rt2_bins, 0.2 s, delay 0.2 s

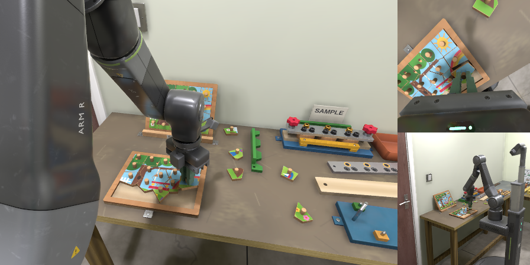R 434 -97 862, 0 0 -100, -55 -84 0, 11. Base. Camera 27 -186 1331, 79 12 -60, 16 -99 2

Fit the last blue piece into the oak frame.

0 128 128 127 128 128 123 255 128 128 128
